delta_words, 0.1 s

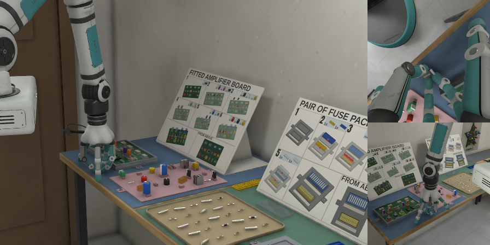R -266 640 1740, 0 100 0, 91 0 42, 13, tips 0 -14 147, 101 -33 139, 8 12 147, -8 12 147, -101 -32 138. Base. Camera 650, 0 27 96, 100 0 0

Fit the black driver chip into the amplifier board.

R right 3 up 7 away 8 close 13t500506497i500500500m499496498r502497498l503501503 B500500500
